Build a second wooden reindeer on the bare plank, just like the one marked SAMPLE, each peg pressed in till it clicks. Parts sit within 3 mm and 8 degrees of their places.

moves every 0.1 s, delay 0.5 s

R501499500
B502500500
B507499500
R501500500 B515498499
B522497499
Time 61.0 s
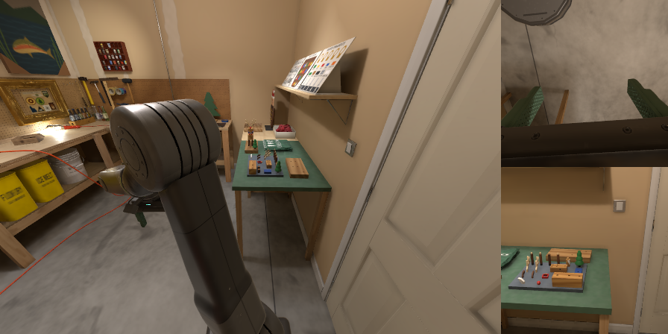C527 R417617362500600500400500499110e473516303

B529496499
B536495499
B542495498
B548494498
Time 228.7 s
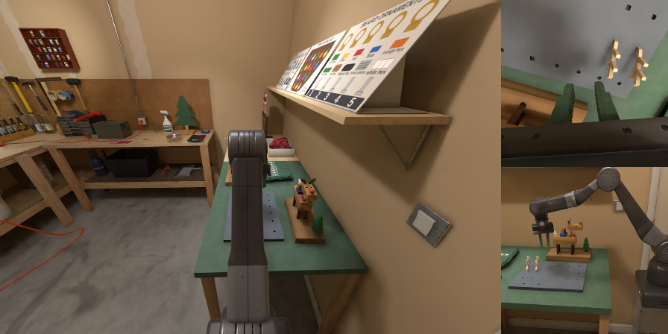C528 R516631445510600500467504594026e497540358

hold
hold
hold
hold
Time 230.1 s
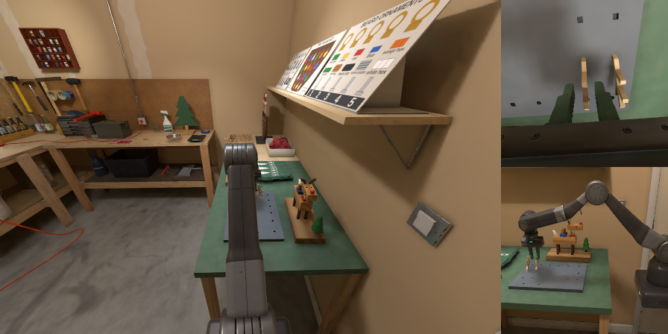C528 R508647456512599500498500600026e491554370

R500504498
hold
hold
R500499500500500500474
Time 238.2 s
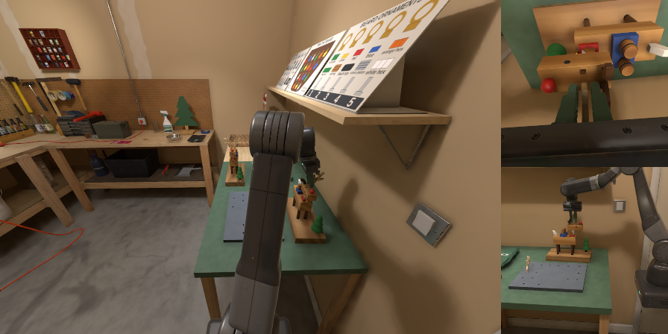C528 R568606410525597499502500600016e513524332

R466518533500499508500
R469519538500499511510
R470520539500499512500
R470520539501499512500
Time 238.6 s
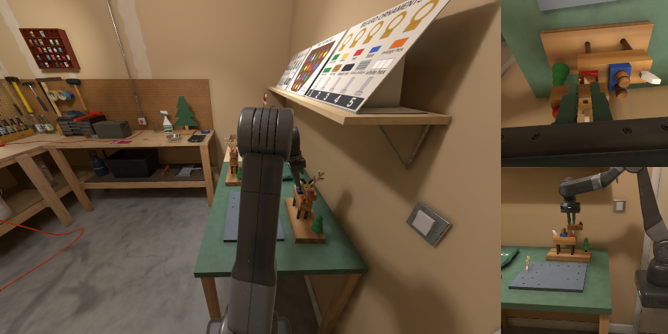C527 R553606411525597499502500600016e507521329

R470520538501499511500
R470520538500499511500
R470520539500499512500
R470520539501500512500
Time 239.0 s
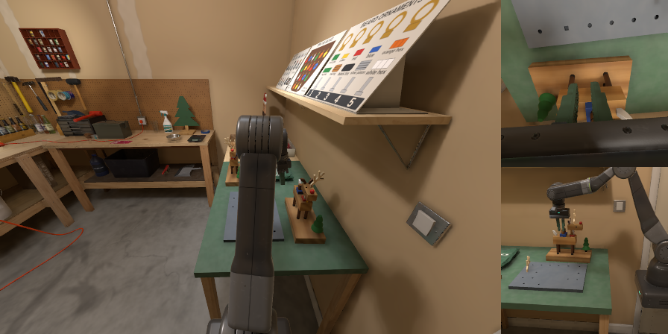C528 R538614426512599499501501600016e505527340

R470520538501500511500
R471519537500499511500
R474519535501499511500
R477518530501500509500
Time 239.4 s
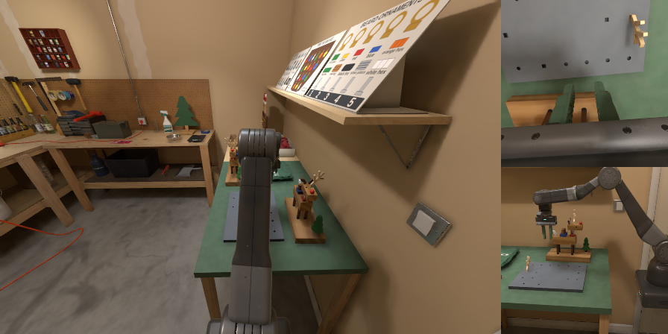C528 R524624446493600499499501600026e504542360

R484513520501500505500
R491509511
R496503504500500501500
hold
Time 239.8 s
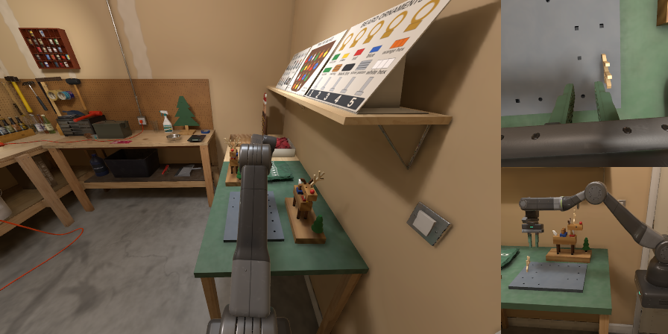C528 R513632461479598499498501600026e504555371

hold
R500499499501500500500
hold
hold
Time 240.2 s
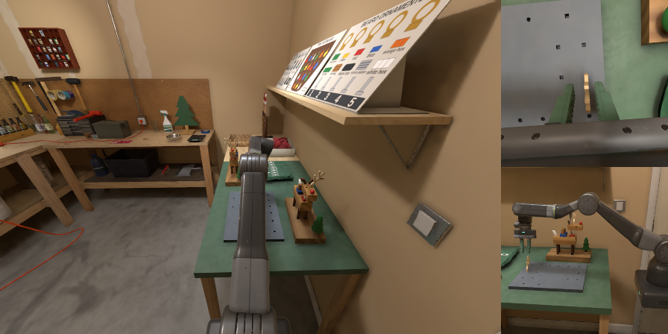C528 R507637469473596500498500600026e503567379

hold
hold
R501499499
hold
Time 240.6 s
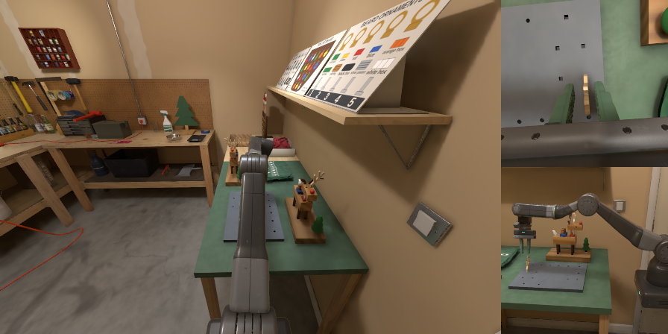C528 R507638469472596500498500600026e503568379

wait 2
R500504499
R500509498
R500518498
R500526499
R499532499
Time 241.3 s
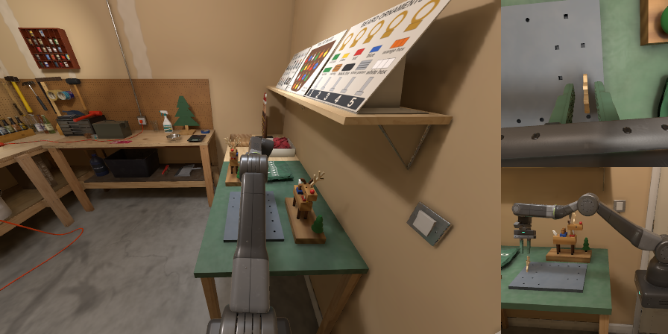C528 R507637469472596500498500600026e503568379

R499533499
R500531499
R500528499
R500521499
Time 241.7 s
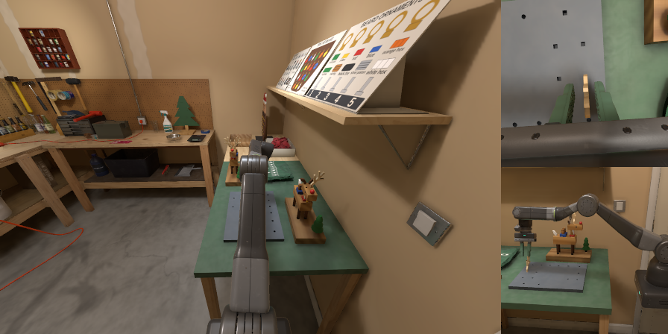C528 R507644469472596500498500600026e503569380

R500512499
R500505498
hold
hold
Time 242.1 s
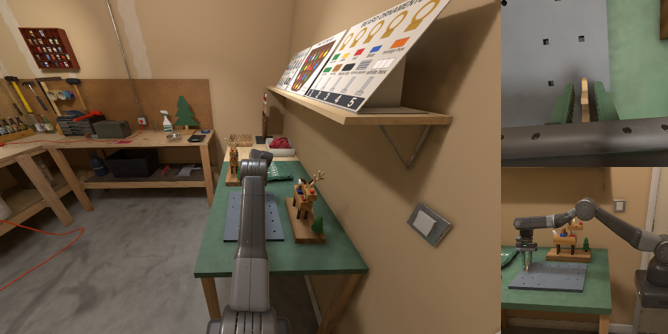C528 R507658469472596500498500600026e503574382

R500499499500500500474
hold
hold
hold
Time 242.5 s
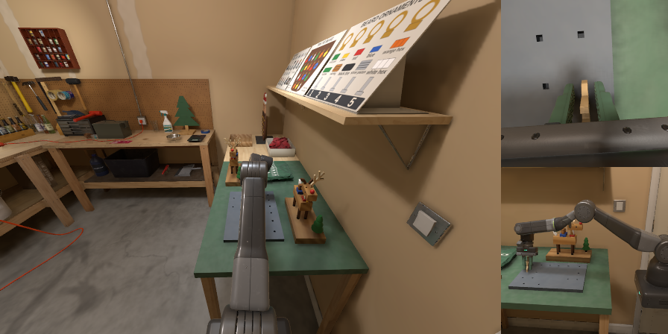C528 R507663469472596500498500600026e503576383

hold
hold
hold
hold
R499493499
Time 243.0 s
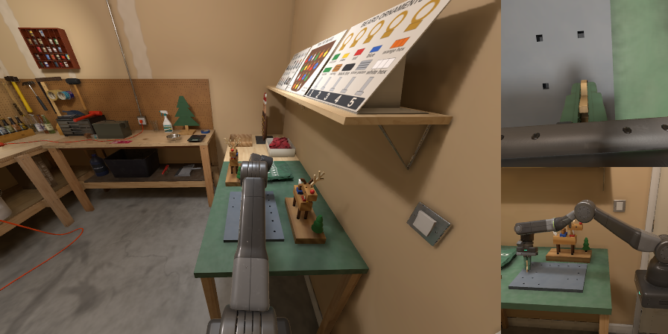C528 R507663469472596500498500600008e503576383

R500486499500499500500
R501474496501496500500
R503466493502492499500
R506462488505482498500
R509464483507472497500
R512466478508468496500
R513468475508467495500
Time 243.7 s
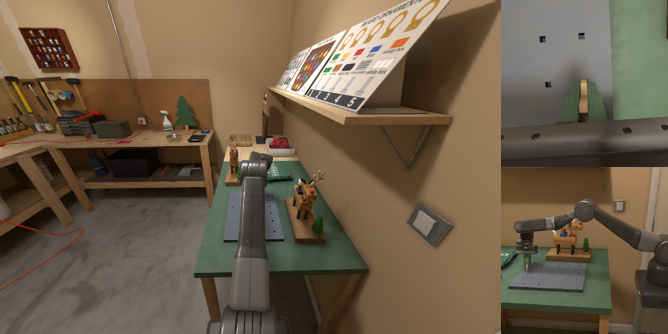C528 R507659469472596499497500600008e503575383

R514470473507467495500
R514472472506467496500
R515475471506467496500
R516476470505467495500
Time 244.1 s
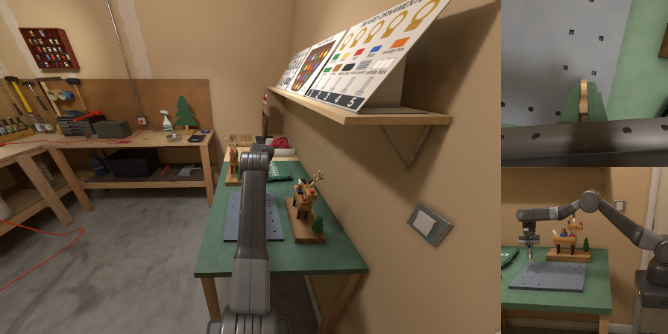C528 R511642462476597500460491591008e503560374

R516476469504467495500
R516477469504467495500
R516477468504466496500
R516477468503466496500
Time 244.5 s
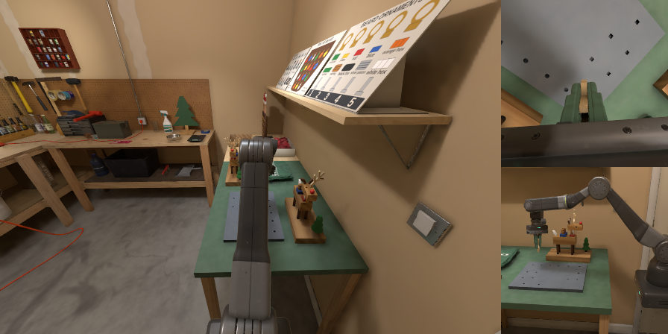C528 R516631452482598500424487564008e504549366

R516477468502467495500
R516478469501467495500
R516477469501466495500
R517477469501466495500
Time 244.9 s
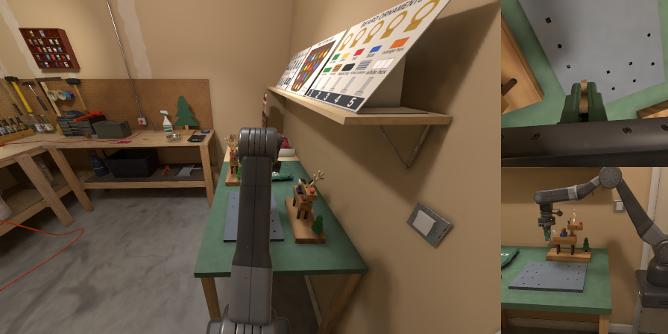C528 R523621438490599500402490518008e504537354

R518477469500466495500
R520478471499466495500
R524480474498466496500
R529482478498467496500
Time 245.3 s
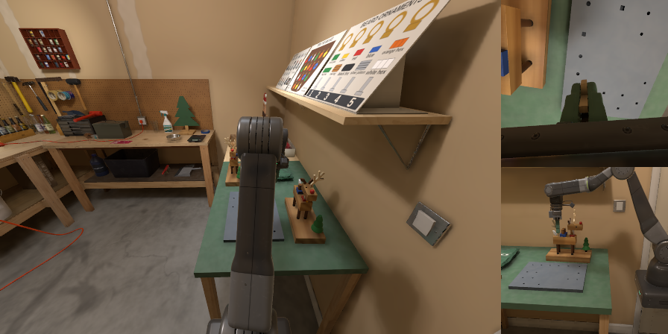C528 R531610423498600500408498461008e505526339

R535487487498467495500
R538493496497467495500
R538498503497469495500
R534502505497473496500
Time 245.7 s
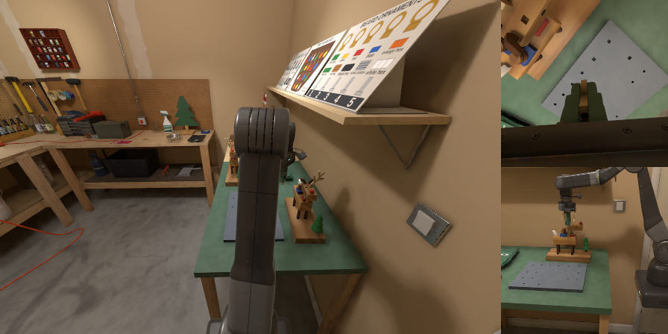C527 R539602412504600500434502425008e505521329

R525503503498484497500
R515505502500494499500
R507502501
hold
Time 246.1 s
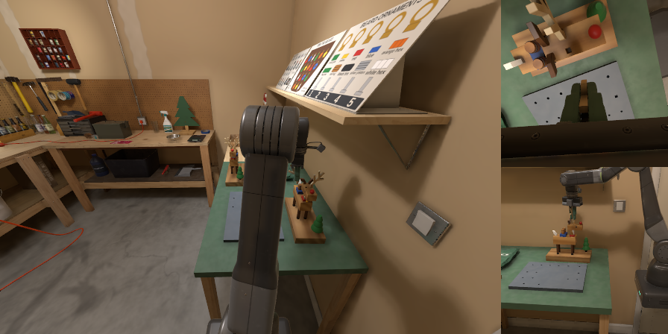C527 R554597408510599499478502402008e508520326

hold
hold
hold
hold
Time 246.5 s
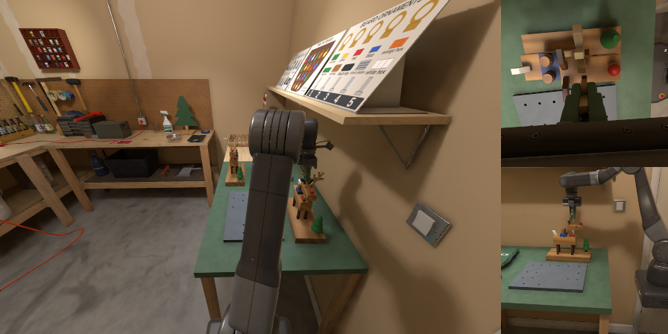C528 R564599410513599500499500400008e513523330

R498500498
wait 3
R499501499
R499505499500501499500
R498508498
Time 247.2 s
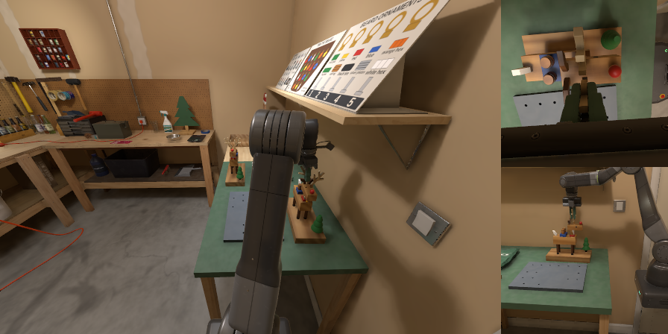C528 R564599410513599500498500400008e513523330

R498508499
R499507499
R499507499
R499506498
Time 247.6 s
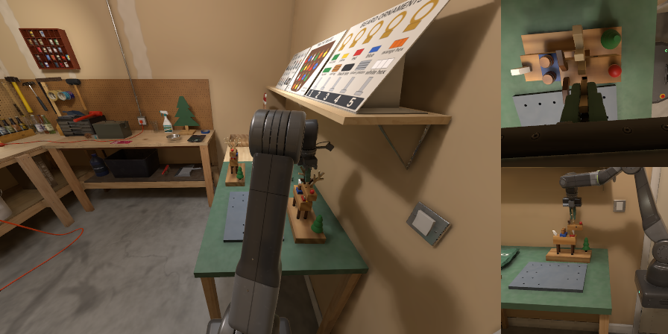C528 R564601410514599500498500400008e513523331

R499506498
R499506499
R499506499
R499507499
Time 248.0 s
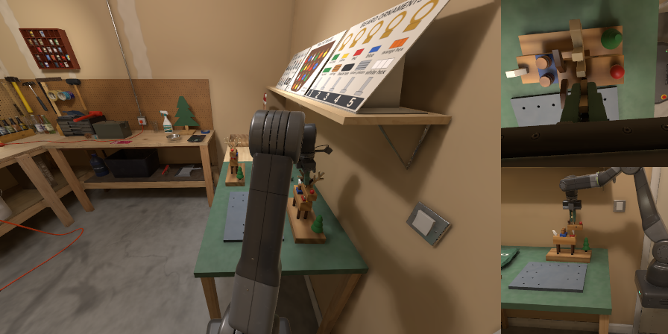C528 R564604410514599499497500400008e513523331

R500509499
hold
R499508499
hold
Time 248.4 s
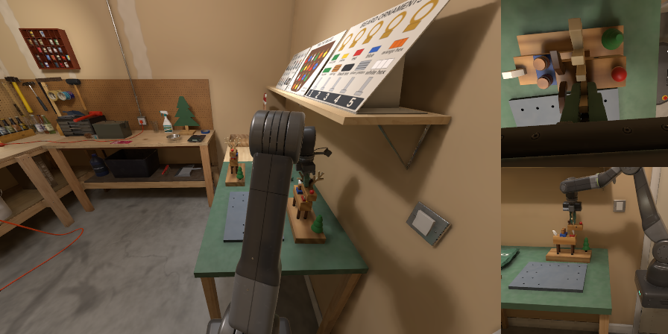C527 R564606410515599500498500400008e513523332

hold
R499503499
R499499499499500501510
R499498499499500501508
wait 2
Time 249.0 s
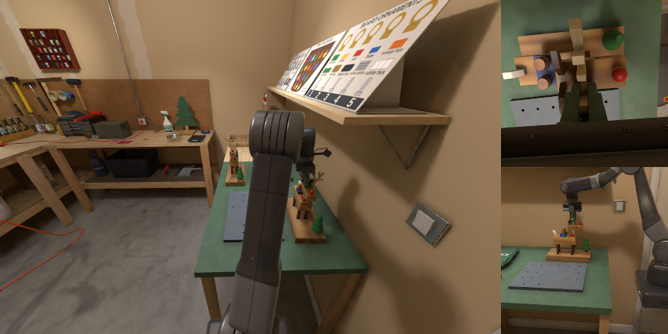C527 R564606410515599501498501400008e513523332

hold
hold
R500499499
hold
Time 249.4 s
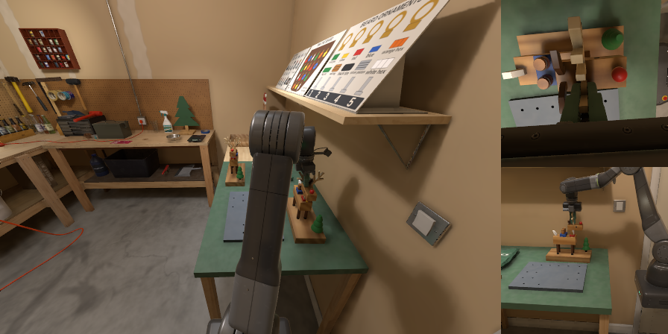C528 R564606409515599499498500400008e513523331

hold
hold
R493499499
R486499499
R476498499
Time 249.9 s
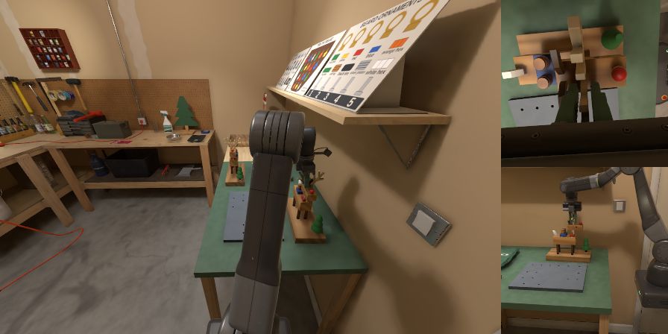C528 R564606410514599499498500400016e513523332

R469498499
R465497498
R465496495500500500540
R469491480500500500540
R475485465500500501540
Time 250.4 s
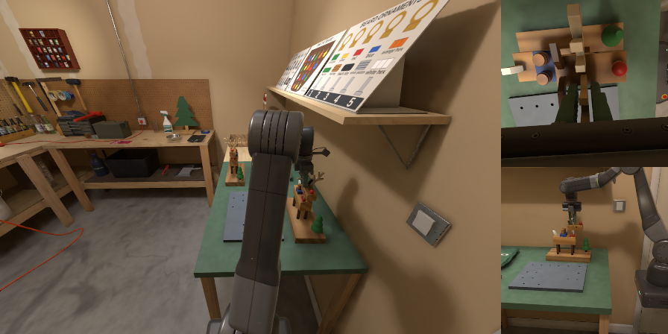C528 R561606410514599499498500400016e512523331

R479481455500500504540
R481481454500500507540
R483482457500500508536
R485484463500500508500
